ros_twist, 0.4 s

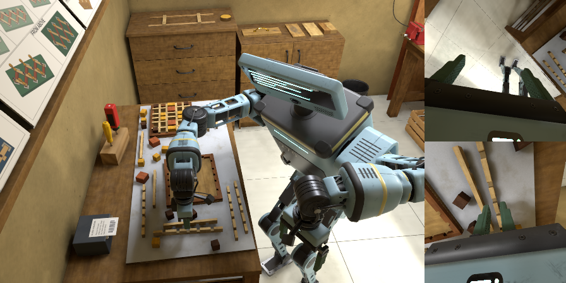R 603 -40 74, 1 0 -100, 54 84 1, 19. L 477 337 252, 0 0 -100, 0 -100 0, 110. Base. Camera 956 653 1057, -44 -64 -63, -81 58 -3

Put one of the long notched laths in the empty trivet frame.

right_twist: {linear: {x: -0.001, y: -0.002, z: -0.067}, angular: {x: 0.00, y: 0.00, z: 0.00}}
right_gripper: {position: 0.019}
left_twist: {linear: {x: 0.000, y: 0.000, z: 0.000}, angular: {x: 0.00, y: 0.00, z: 0.00}}
left_gripper: {position: 0.110}
cmd_vel: {linear: {x: 0.000, y: 0.000}, angular: {z: 0.000}}
